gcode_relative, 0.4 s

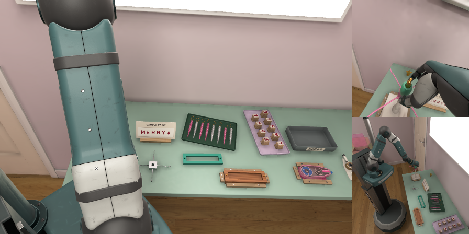R 266 452 217, -23 30 -92, 82 57 -2, 29, tips 14 16 125, 15 77 126, 7 43 69. Base. Camera 0 -162 872, 51 46 -72, 72 -70 6

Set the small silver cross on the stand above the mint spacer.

G91 G1 X0.8 Y-0.4 Z7.7 A0.0 B0.0 C0.0 S28.1
M100 (thumb) 0.9 -0.1 0.0
M100 (middle) -1.0 0.9 2.3
